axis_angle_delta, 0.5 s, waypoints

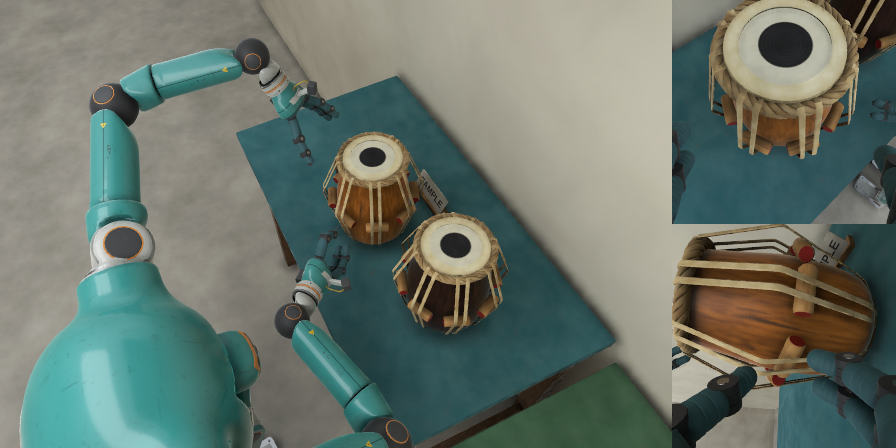R 469 195 913, 78 60 -17, 4 -32 -95, 38, tips 0 -28 146, 12 24 146, -12 28 147. L 537 383 1064, 37 -41 -83, -74 -67 0, 126, tips 0 75 145, 12 -74 146, -12 -74 147. Base. Camera 204 -412 1919, 23 53 -81, 87 -49 -7

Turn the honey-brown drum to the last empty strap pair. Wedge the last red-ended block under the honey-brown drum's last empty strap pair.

right position: -5.0 -2.0 4.0; rotation: 0.04 0.00 -1.00 0.1; gripper: 4.3; thumb: 0.0 -0.2 0.0; index: 0.0 0.4 0.0; middle: 0.0 0.2 0.0
left position: -0.2 0.2 2.2; rotation: -0.10 0.97 -0.24 0.1; thumb: 0.0 0.0 0.0; index: 0.0 0.0 0.0; middle: 0.0 0.0 0.0
base: 0.0 0.0 0.0
